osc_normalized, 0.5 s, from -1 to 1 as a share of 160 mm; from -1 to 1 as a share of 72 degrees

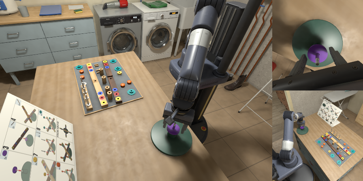R 423 404 74, 0 0 -100, 75 -66 0, 68. Base. Camera 718 700 636, -27 -69 -67, -94 34 2

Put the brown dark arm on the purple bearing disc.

[0.004, -0.021, 0.284, -0.001, 0.001, 0.000, 0.13, 0.000, 0.000, 0.000]
